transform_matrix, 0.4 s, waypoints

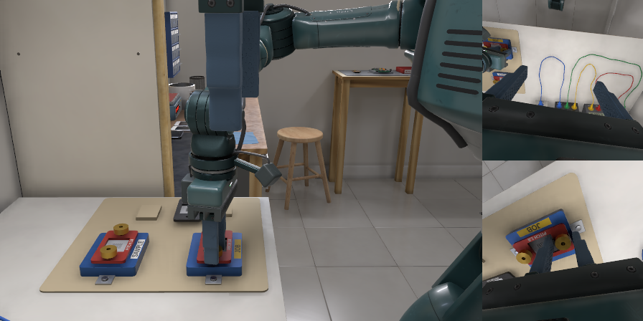R 418 -8 37, 1 1 -100, 6 100 1, 32. L 349 227 314, 0 0 -100, 0 100 0, 110. Base. Camera 302 564 376, 12 -94 -32, -99 -13 0
right matrix: -0.998 0.058 0.006 0.418 0.058 0.998 0.006 -0.008 -0.006 0.006 -1.000 0.037; gripper: 0.032
left matrix: -1.000 0.000 0.000 0.349 0.000 1.000 0.000 0.227 0.000 0.000 -1.000 0.314; gripper: 0.110
base: 0.000 0.000 0.000

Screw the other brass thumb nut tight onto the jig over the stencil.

right matrix: -0.998 0.062 0.006 0.418 0.062 0.998 0.005 -0.008 -0.006 0.006 -1.000 0.038; gripper: 0.000
